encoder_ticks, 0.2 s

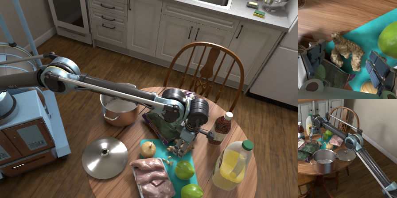R joints -51 67 93 -1 89 24, 893 775 46, 1 1 -100, 46 -89 0, 105. Camera 1212 342 888, -57 36 -74, 45 89 9
1470,2805,3104,2039,3057,2317,105

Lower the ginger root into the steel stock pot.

1471,2813,3121,2039,3059,2317,105
